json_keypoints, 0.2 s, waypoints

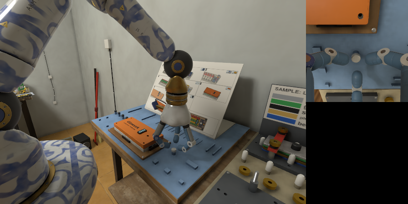R 456 -45 895, 0 0 -100, 94 -34 0, 28, tips 0 -22 133, 19 11 132, -19 11 132. Base. Camera 197 -349 1184, 48 81 -33, 86 -51 -1
{"arm": {"points": [455.5, -44.8, 1015.0, 433.6, -36.5, 894.9, 478.5, -52.8, 895.1], "thumb": [0.0, -21.8, 132.9], "index": [19.1, 11.0, 132.5], "middle": [-18.8, 11.1, 132.5]}, "base": [0.0, 0.0, 0.000]}

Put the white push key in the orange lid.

{"arm": {"points": [454.5, -44.6, 1005.8, 432.7, -36.3, 885.7, 477.5, -52.6, 885.9], "thumb": [0.0, -21.4, 132.9], "index": [19.2, 11.1, 132.4], "middle": [-18.7, 11.1, 132.5]}, "base": [0.0, 0.2, 0.000]}
